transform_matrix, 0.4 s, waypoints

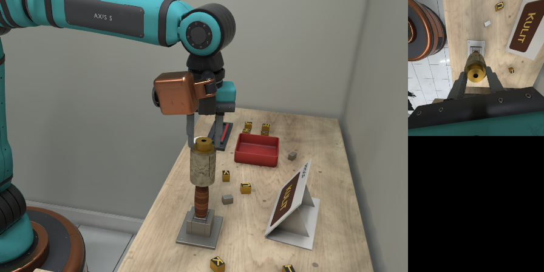R 635 -335 239, 0 0 -100, 100 -10 0, 42. Camera 510 -1026 614, 16 87 -46, 99 -16 3
matrix: 0.097 0.995 0.003 0.635 0.995 -0.097 0.002 -0.335 0.002 0.003 -1.000 0.239; gripper: 0.042

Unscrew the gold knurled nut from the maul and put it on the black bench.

matrix: 0.917 0.399 -0.002 0.635 0.399 -0.917 -0.004 -0.335 -0.004 0.003 -1.000 0.239
